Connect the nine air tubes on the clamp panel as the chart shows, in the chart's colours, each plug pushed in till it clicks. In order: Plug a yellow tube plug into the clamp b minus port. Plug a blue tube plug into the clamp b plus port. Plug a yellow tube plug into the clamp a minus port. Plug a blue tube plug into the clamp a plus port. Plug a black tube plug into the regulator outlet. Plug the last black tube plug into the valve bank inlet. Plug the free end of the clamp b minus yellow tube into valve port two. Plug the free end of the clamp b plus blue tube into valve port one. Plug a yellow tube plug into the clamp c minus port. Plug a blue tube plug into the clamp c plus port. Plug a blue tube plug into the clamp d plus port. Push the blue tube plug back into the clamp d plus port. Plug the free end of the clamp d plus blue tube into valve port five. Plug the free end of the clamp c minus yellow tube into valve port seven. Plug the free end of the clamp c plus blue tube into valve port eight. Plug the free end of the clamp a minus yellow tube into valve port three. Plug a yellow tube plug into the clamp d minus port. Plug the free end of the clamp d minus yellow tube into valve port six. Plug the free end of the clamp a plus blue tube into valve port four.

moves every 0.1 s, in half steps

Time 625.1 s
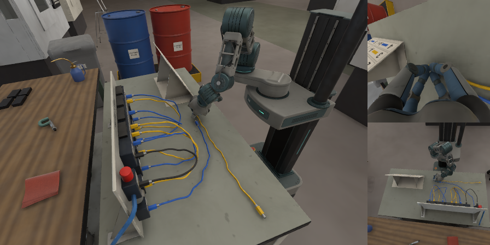C540 R509651450480578560450545426005t500492659i514500661m500516660r490500659e548540433

R500498500
hold
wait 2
Rt500517490i470500482m500471483r526500484
R500498500t500525483i459500470m500460471r537500472
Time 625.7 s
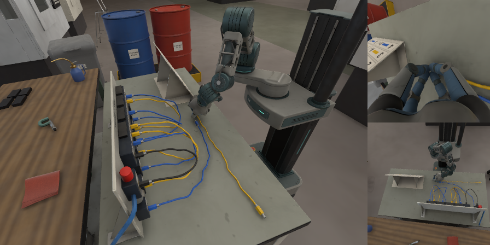C540 R509650450480578560450545426004t500492658i513500660m500515660r490500659e548540433

Rt500528480i455500465m500456466r541500467
R500496500
R500496500r540500467
R500496500
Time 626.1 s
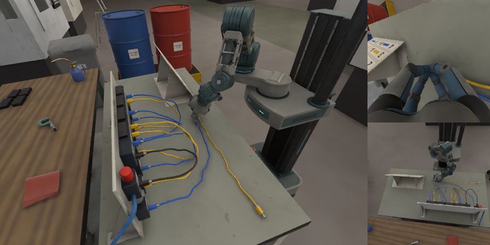C540 R509650450480578560450545426003t500493658i513500660m500515660r491500659e548539433

R500494500
R500492500
R500494500
hold
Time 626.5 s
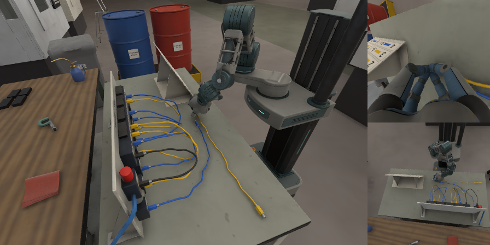C540 R509648450480578560450545426003t500493658i513500660m500515660r491500659e549539434

hold
R497472505500496500500
R492446511500492500500
R485446523500482500500
